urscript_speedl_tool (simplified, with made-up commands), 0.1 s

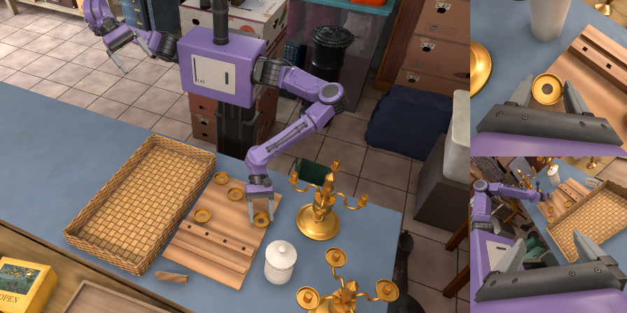R -334 668 1100, 61 66 -45, -73 24 -64, 94. L 97 1061 728, 8 71 -70, -99 0 -11, 60. Base. Camera 1101, 0 72 70, 100 -1 0

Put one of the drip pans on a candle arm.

right: speedl(in_tool([0.000, 0.000, 0.000, 0.00, 0.00, 0.00]), a=5)
right: rq_move(0)
left: speedl(in_tool([0.169, -0.027, -0.114, 0.00, 0.00, 0.00]), a=5)
left: rq_move(119)
set_base([0.000, 0.000, 0.00])
